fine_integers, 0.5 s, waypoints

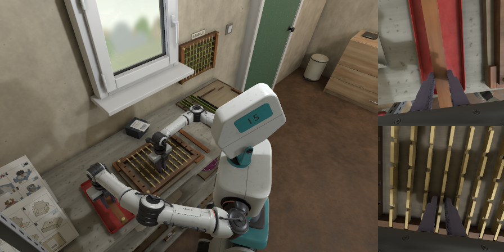R 467 -90 46, 0 0 -100, -50 -87 0, 18. L 620 208 111, 0 0 -100, -50 -87 0, 29. Base. Camera 136 623 1147, 17 -70 -69, -96 -26 2
46660,-9004,4616,-30336,8078,-19,1826,62048,20832,11089,-30316,8067,-17,2912,0,0,0

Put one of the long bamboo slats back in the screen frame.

46217,-11099,7945,-30316,8076,-32,1826,62042,20831,11137,-30322,8067,-30,36,-24,10,1
